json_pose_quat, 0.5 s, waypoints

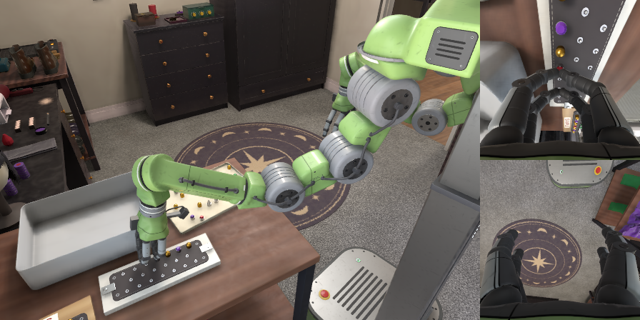R 361 -142 61, 0 0 -100, 0 100 0, 126, tips 18 -74 147, 18 74 147, -18 74 147, -18 -74 147. L 336 707 48, 6 25 -97, -97 23 0, 0, tips 18 5 145, 18 -9 146, -18 -6 146, -18 5 146. Base. Camera -209 836 705, 63 -51 -59, -65 -76 -4
{"right": {"position": [0.361, -0.142, 0.061], "rotation": [0.002, 0.000, 1.000, 0.001], "gripper": 0.126, "thumb": [0.018, -0.074, 0.147], "index": [0.018, 0.074, 0.147], "middle": [-0.018, 0.074, 0.147], "ring": [-0.018, -0.074, 0.147]}, "left": {"position": [0.336, 0.707, 0.048], "rotation": [0.102, -0.614, 0.779, 0.079], "gripper": 0.000, "thumb": [0.018, 0.005, 0.145], "index": [0.018, -0.009, 0.146], "middle": [-0.018, -0.006, 0.146], "ring": [-0.018, 0.005, 0.146]}, "base": [0.000, 0.000, 0.000]}

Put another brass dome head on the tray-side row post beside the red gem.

{"right": {"position": [0.362, -0.142, 0.061], "rotation": [0.001, 0.000, 1.000, 0.000]}, "left": {"position": [0.332, 0.643, 0.071], "rotation": [0.102, -0.614, 0.779, 0.081], "gripper": 0.029, "thumb": [0.018, 0.023, 0.146], "index": [0.018, -0.022, 0.147], "middle": [-0.018, -0.022, 0.147], "ring": [-0.018, 0.022, 0.147]}}
